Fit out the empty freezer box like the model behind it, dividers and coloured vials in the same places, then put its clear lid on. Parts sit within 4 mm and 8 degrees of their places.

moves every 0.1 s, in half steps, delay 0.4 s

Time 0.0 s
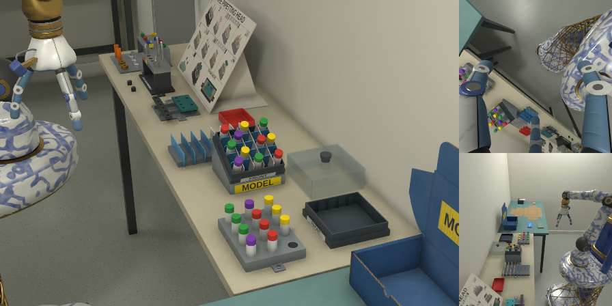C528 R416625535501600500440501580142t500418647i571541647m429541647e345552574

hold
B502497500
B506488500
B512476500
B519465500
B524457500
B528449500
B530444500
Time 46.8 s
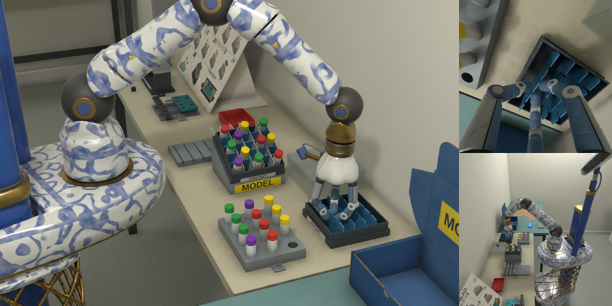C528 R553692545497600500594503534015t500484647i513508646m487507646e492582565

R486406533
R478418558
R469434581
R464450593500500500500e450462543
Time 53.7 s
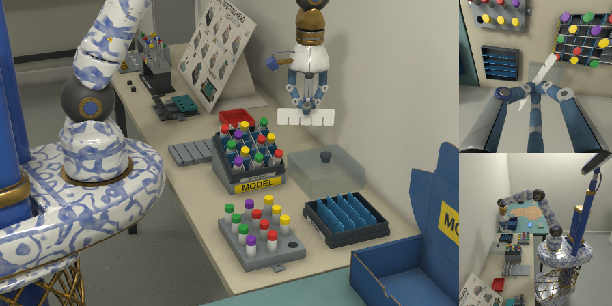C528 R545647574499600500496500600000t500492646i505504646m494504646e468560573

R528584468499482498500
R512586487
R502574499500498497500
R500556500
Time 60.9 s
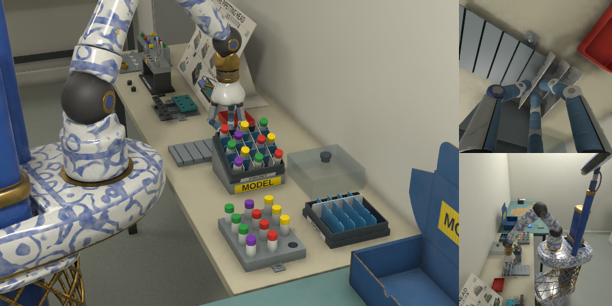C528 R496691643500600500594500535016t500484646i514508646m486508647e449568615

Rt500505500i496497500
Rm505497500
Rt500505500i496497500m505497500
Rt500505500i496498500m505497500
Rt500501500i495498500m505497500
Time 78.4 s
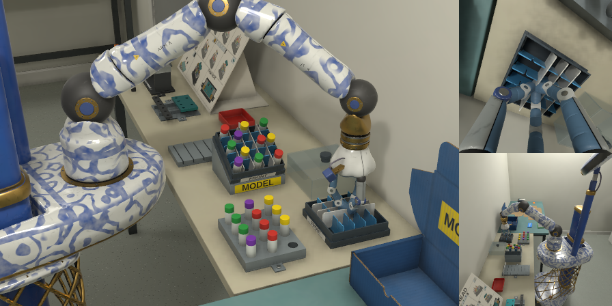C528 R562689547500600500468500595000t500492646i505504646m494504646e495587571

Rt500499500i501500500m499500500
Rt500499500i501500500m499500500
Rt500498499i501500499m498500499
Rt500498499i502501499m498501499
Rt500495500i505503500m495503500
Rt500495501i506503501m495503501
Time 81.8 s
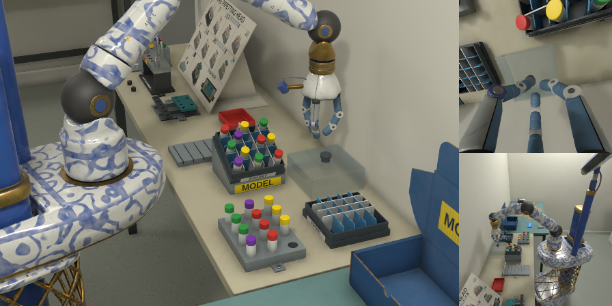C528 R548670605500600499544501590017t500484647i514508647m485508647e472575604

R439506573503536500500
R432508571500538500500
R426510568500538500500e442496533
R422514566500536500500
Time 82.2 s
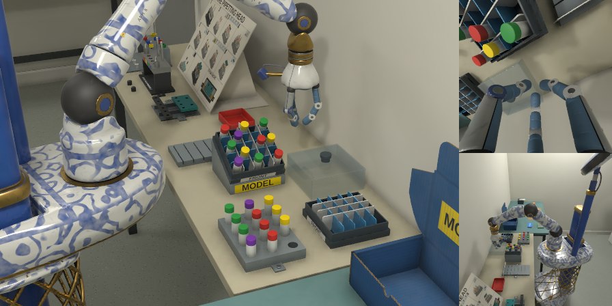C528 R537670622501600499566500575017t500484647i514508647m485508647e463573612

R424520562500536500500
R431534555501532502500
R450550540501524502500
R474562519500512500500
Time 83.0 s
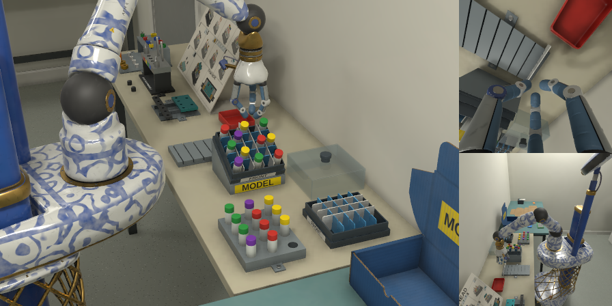C528 R510681647500600500593500536017t500484647i514508647m486508647e445576624

hold
hold
hold
hold
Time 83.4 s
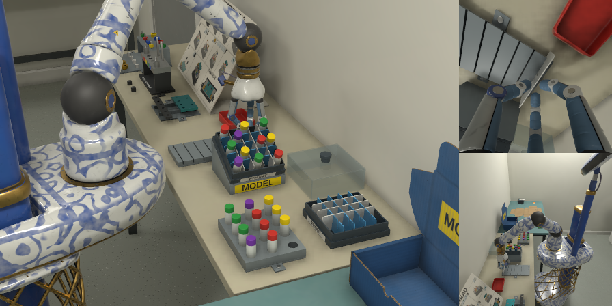C528 R509691647500600500594500535017t500484647i514508647m486508647e447580627

R499500498t500505500i496497500m505497500
R499502498t500506500
Rt500506500i495497500m506497500
Rt500506500i495497500m506497500
Rt500506499i495497499m506497499
Rt500503498i496497498m505497497
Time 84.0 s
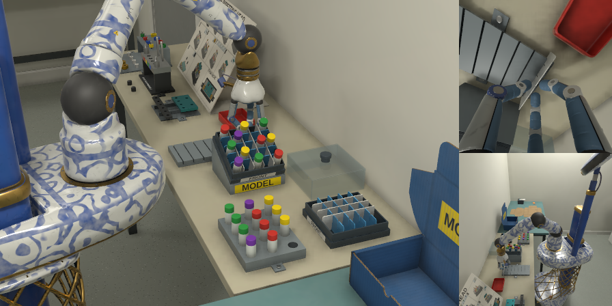C528 R509691647500600500594500535012t500486647i512507647m488507647e447580627

Rt500509495i489493493m511492492
Rt500515491i483489487m517488487
Rt500517490i481488486m518488486
Rm518488487
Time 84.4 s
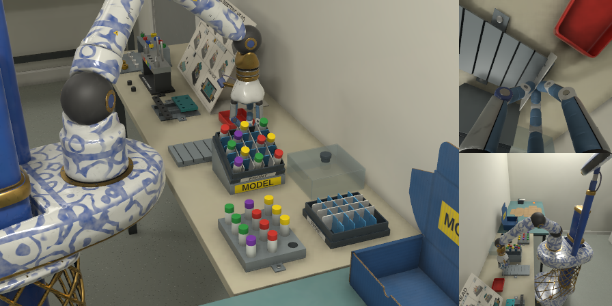C528 R509691647500600500594500535002t500491647i508505647m493505648e447580627

Rm517488487
R500496500i483488487
R500476500
R500452500
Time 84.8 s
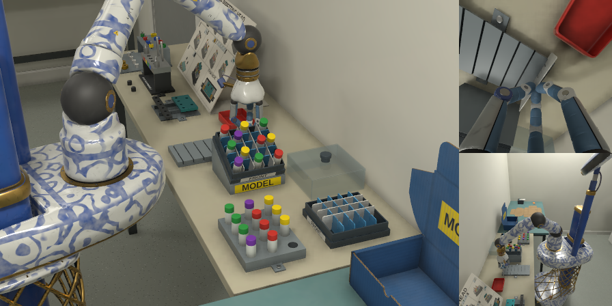C528 R509691647500600500594500535000t500492646i506504646m495504646e447580627

R500434500
R505428496
R521430482500490500500
R543436464500480500500m516487487
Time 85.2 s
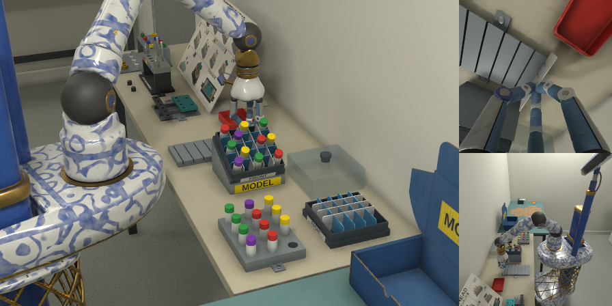C528 R509686647500600500594500535000t500492646i506504646m495504646e446577625

R564456446500472500500e536490475
R576474435498466501500
R580484430498462501500
R578488429500462500500
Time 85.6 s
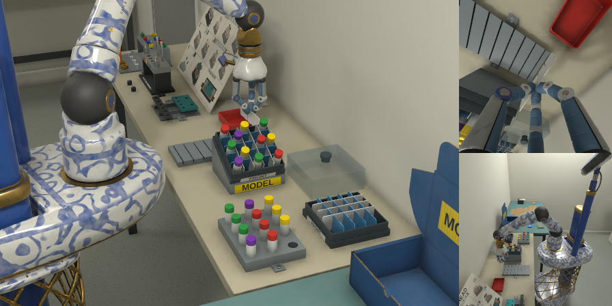C528 R514672644500600500591499542000t500492646i506504646m495504646e446571619

R573488425500464500500i484487487
R568490422500464500500
R562492419500462500500e548508467
R558494417500462500500t500517490m515486488e545508467
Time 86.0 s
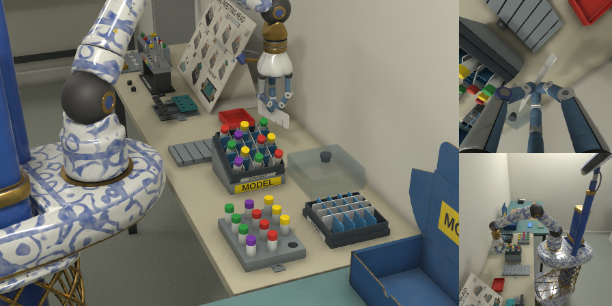C528 R532667627500600500575500566000t500492646i506504646m495504646e457571613

R552498416500462500500e543508464
R550500413500464500500e542508460
R547500410499464498500e540508458
R544498410499462498500e539508456
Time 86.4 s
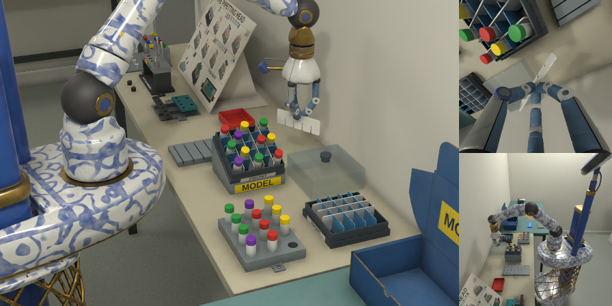C528 R545665610499600500554500584000t500492646i506504646m495504646e468573606

R539500410500462500500e535508455
R535502408500462500500e535510452
R529502405500462500500e531510450
R527502401502464499500e528510450
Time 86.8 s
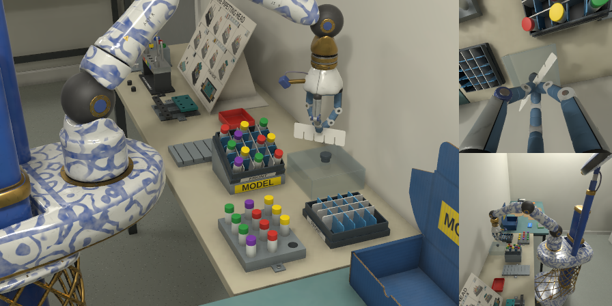C528 R554665594500600500533500595000t500492646i506504646m495504646e477575597

R521504398502464499500i485486488
R516506398500462500500
R512506396499462498500
R510508397499464498500m514486489
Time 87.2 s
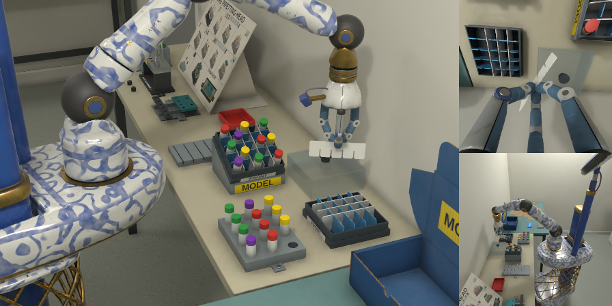C528 R560666573500600500506500600000t500492646i506504646m495504646e484577586

R508524407500468500500
R506542424500474500500
R504548458499484498500
R500544484
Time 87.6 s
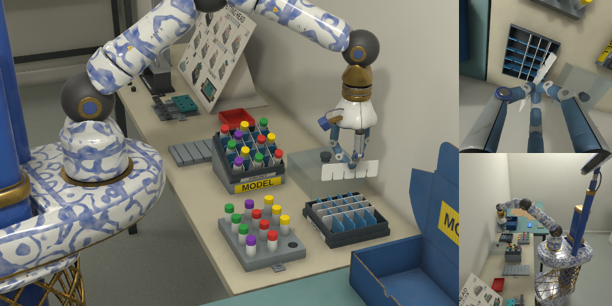C528 R563668549500600500476500597000t500492646i506504646m495504646e489579574

R500528500
hold
hold
R498498501
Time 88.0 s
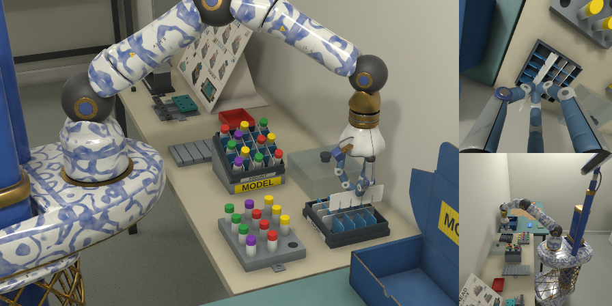C528 R564677541500600500466500594000t500492646i506504646m495504646e493584568

R498500501
R498508501499502498500t500518489m513485488
R497516500497504497500
R497520500
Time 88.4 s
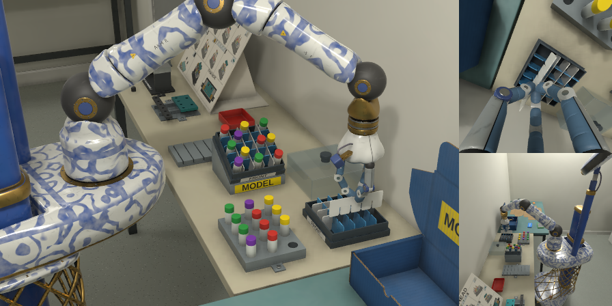C528 R564678541500600500467500594000t500492646i506504646m495504646e493584568

R498520501
R501526502
R500532500
R500530500
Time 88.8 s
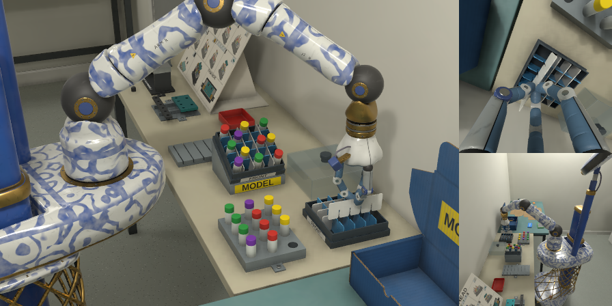C528 R564681541502600499468502595000t500492646i506504646m495503646e493584568

R500526500i486486489m512485489e509514508
R500514500e505510509
Re501504504
hold
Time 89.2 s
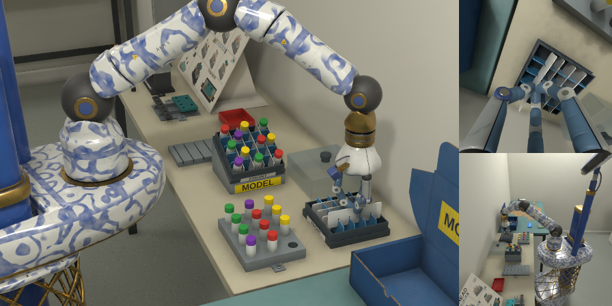C528 R564687541502600499468502595000t500492646i506504646m495503646e495587568

hold
Rt500514492i489490492m510491493
Rt500505498i496496498m503496498
R500498500t500499500i501500500m499500500
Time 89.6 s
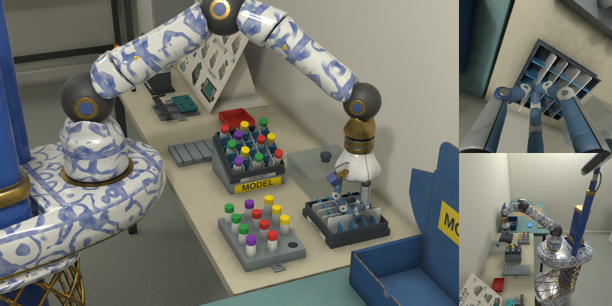C528 R564689541502600499468502595000t500492647i506503646m495503646e496588569

Rt500499500i501500500m499500500
Rt500499499i502501499m498501499
Rt500499499i502501499
Rt500495499i505503500m494503500
Rt500488499i510506500m488506500
Rt500490500i510506501m489506501
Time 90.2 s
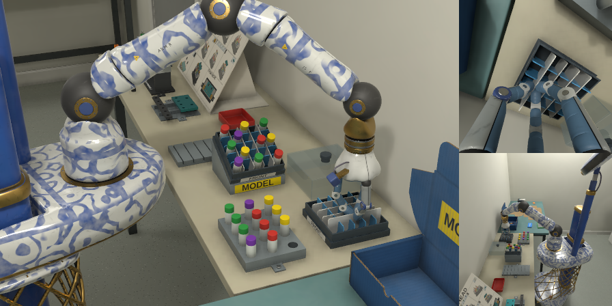C528 R564689541502600499468502595003t500489647i508504646m493504647e496588569

hold
hold
Ri503502501
hold
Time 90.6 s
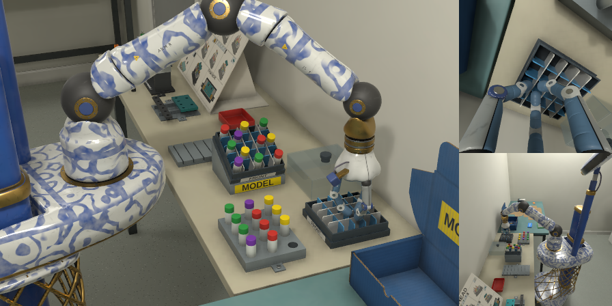C528 R564689541502600499468502595022t500479646i516509646m484509646e496588569

hold
R500498500i503501501
hold
R500496500i501501500
R500494500i499500500
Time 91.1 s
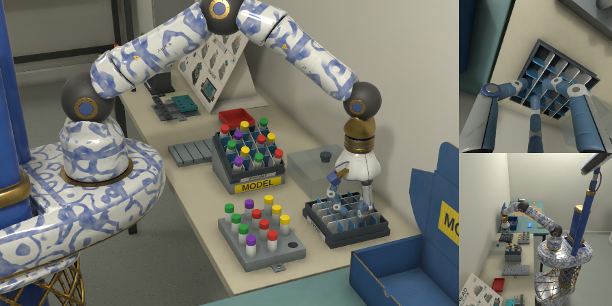C528 R564688541502600499468502595028t500477646i519511646m481511647e496588569

R500488500
R497466500
R492446499500504500500
R462444501500516500500
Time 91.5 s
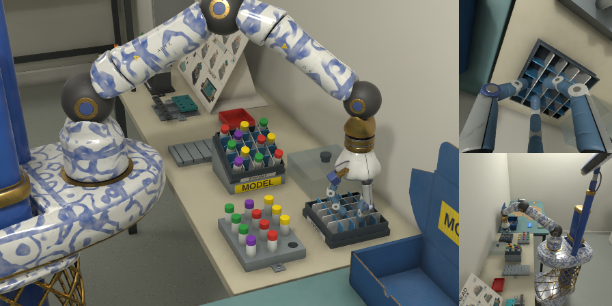C528 R564688541502600499468502595030t500477646i521512647m481511647e495588569

R432454503500530500500
R414466507500536500500
R410476505501538502500
R410486505501540502500
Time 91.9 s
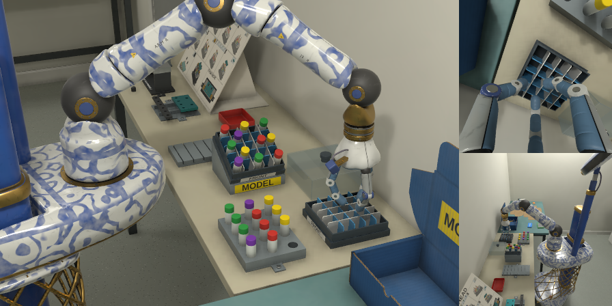C528 R560679541502600498473502596029t500477646i520512647m481511647e491581570

R409490504501540502500
R407494505501540502500
R407498505503540503500
R410500505501538504500e449468511
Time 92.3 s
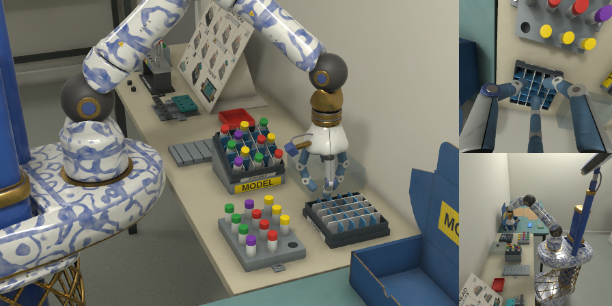C528 R540673542502600499503501600029t500477646i520512647m481511647e478568574

R412500504500538503500e448470510
R410500505501538502500e444470502
R410502505501538502500e441472495
R413508505500538503500
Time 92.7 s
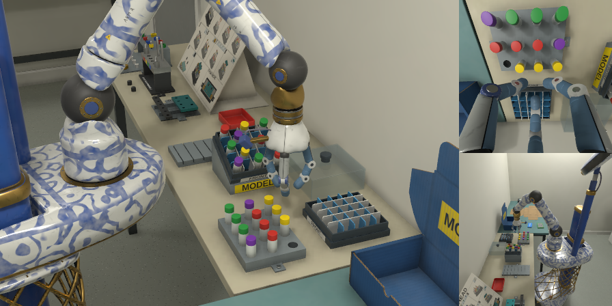C528 R521673543501600499531500595029t500477646i520512647m481511647e466560575

R420516505500536503500
R450532503501522502500
R480540501501508502500
R497530500
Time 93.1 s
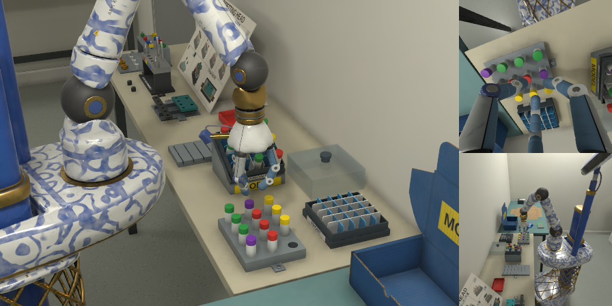C528 R504673544501600500553500585029t500477646i520512647m481511647e454554574

hold
hold
hold
hold
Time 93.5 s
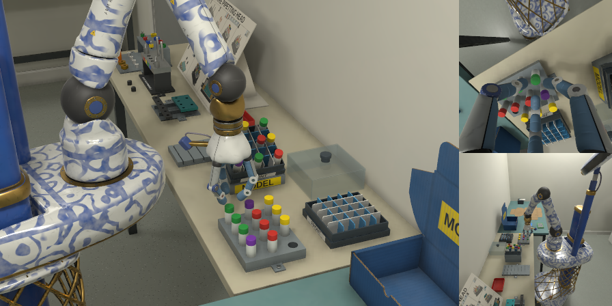C528 R498680545500600500562500579029t500477646i520512647m481511647e455554574

hold
R500512500
R500526500
R499530498
R497526500
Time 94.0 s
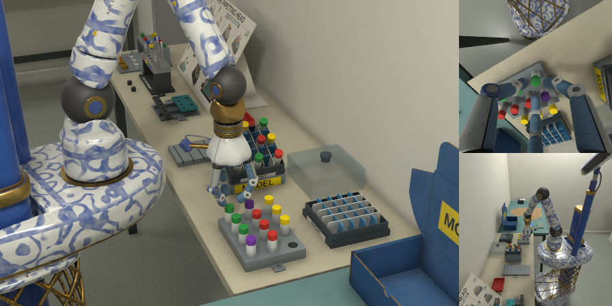C528 R498680545500600500562500579029t500477646i520512647m481511647e455554574

hold
R500504500
hold
hold
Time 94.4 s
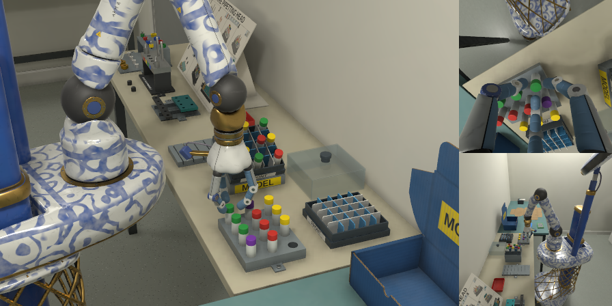C528 R497686544500600500562500579029t500477646i520512647m481511647e461557574

Rt500505500i495497500m504497500
hold
Rt500505500i495497500m505497500
Rt500505500i495497500m505498500
Rt500505500i495497500m505498500
Rt500502499i496498498m503498498
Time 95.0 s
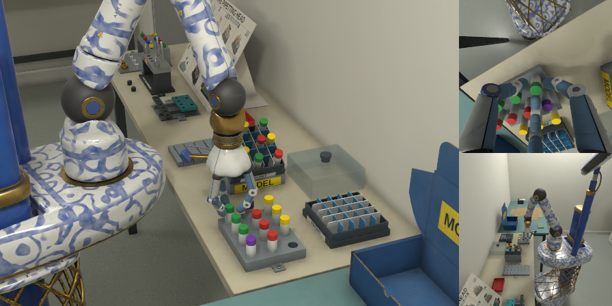C528 R497686544500600500562500579022t500481646i517510647m483509647e461557574

Rt500506497i490494494m509494495
Rt500511494i485491490m515491491
R500488500t500513493i484491490m517491490
R501464502
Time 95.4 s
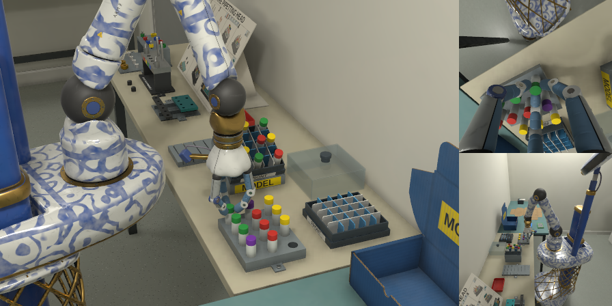C528 R497686544500600500562500579017t500484647i514508648m486508648e461557574

R508442501
R517426499t500511494
R540426498
R570436496e507504515
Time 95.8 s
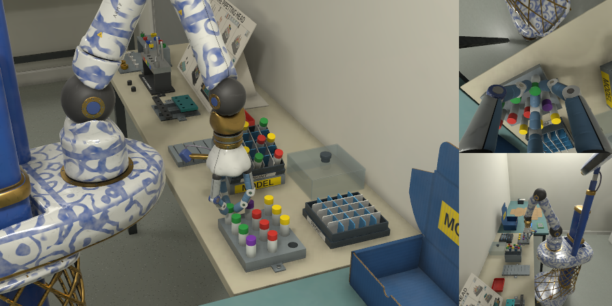C528 R498685544500600500562500579014t500485646i513507646m486507646e458555574

R594448497
R602458497
R604468496
R607480496
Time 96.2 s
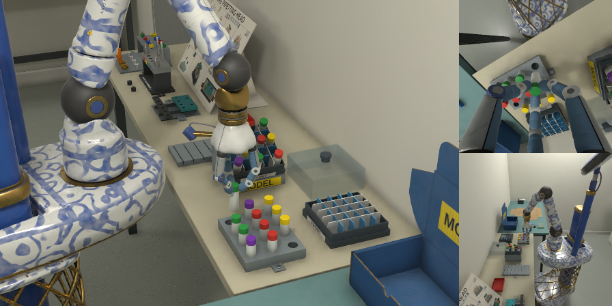C528 R506668544501600500562500579014t500485646i513507646m486507646e451553574

R610488496499498498500
R608494495
R610500494
R611504495
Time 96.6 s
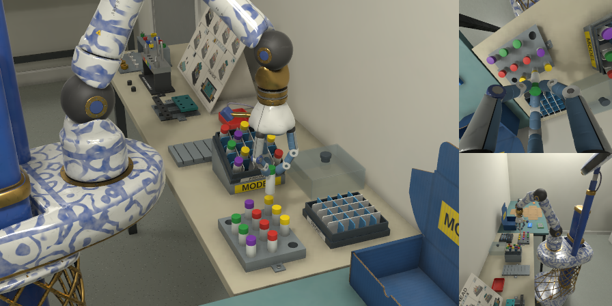C528 R528661543499600500562500579014t500485646i513507646m486507646e465560578

R611504495e576574485
R610504496e574580476
R607512496500498497500e571586466
R600522494e566594454
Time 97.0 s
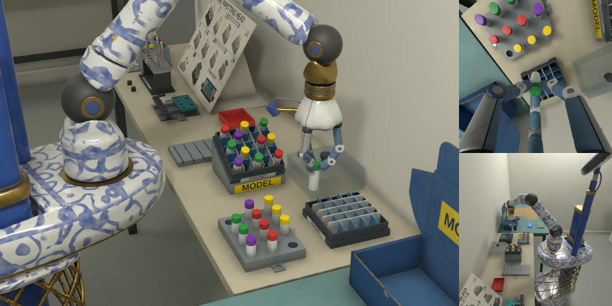C528 R548660542499600500561501579014t500485646i513507646m486507646e482572577

R573534496
R536544499
R510536499
R502518499
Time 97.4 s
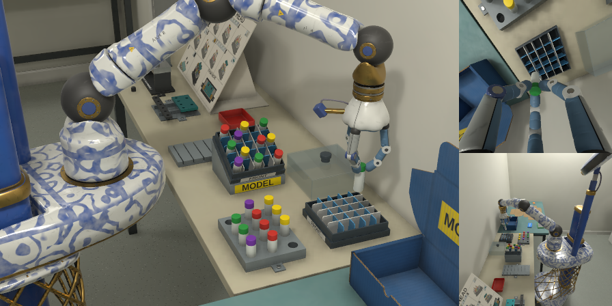C528 R570662542499600499560501580014t500485646i513507646m486507646e497591571

R500504500
R500500500
hold
R500510500
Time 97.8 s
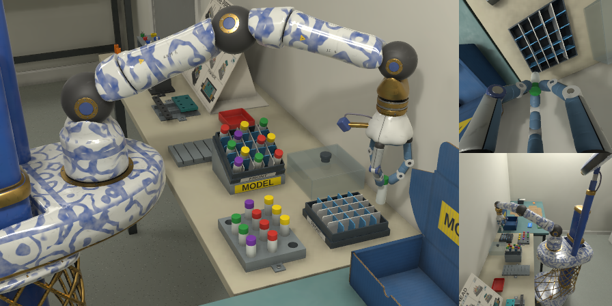C528 R577670541500600500560500580014t500485646i513507646m486507646e501598568

R498526501
R497536503
R498536501
R500540500
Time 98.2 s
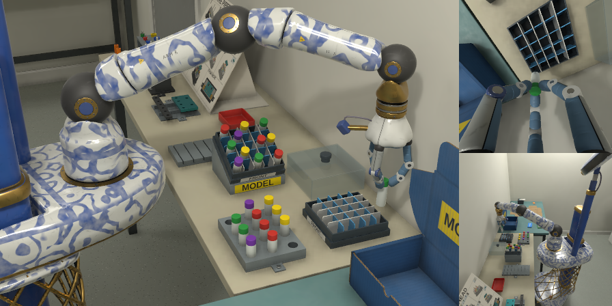C528 R577670541500600500560500580014t500485646i513507646m486507646e501598568

R499548498
R499546498
R500536500
R500524500
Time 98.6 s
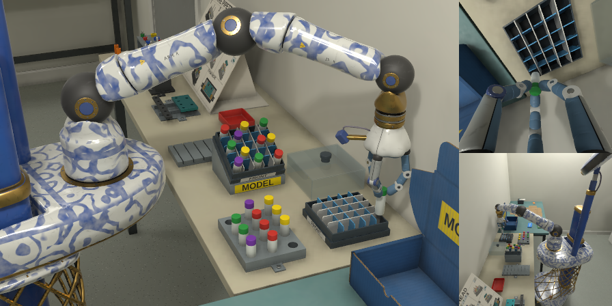C528 R577677542500600500560500580014t500485646i513507646m486507646e502600569

hold
hold
Rt500508496i489493494m513493493
Rt500503499i496498498m505498498
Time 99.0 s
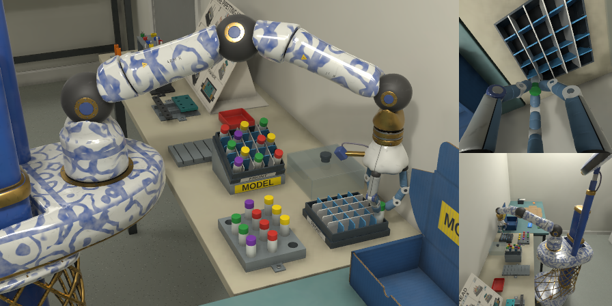C528 R577686542500600500560500580014t500485646i513507646m486507646e503603569

Rt500499500i500501500m499500500
Rt500499500i501501500m499501500
Rt500498500i501501500m499501500
Rt500498500i502501500m498501500
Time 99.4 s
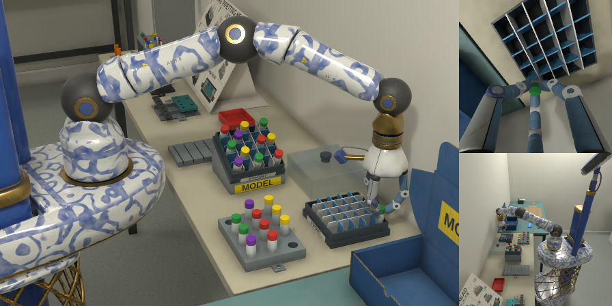C528 R577687542500600500560500580015t500484646i513507646m486507646e503603569

Rt500496500i503502500m497502500
R500500500t500497500i504502500m496502500
hold
R500500500t500499500i502501500
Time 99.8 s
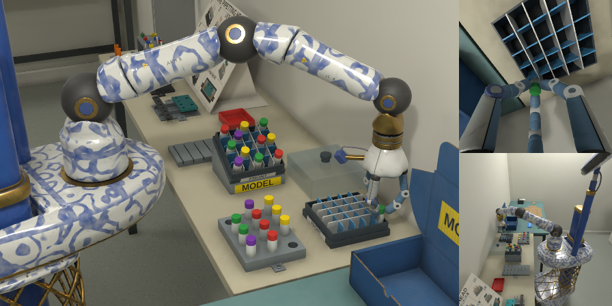C528 R577687542500600500560500580020t500482646i515509647m484508647e503603569

R500496500m500501500
R500474500m500501500
R495450497500498500500
R463448484500490500500e476446515
R427462473500482500500
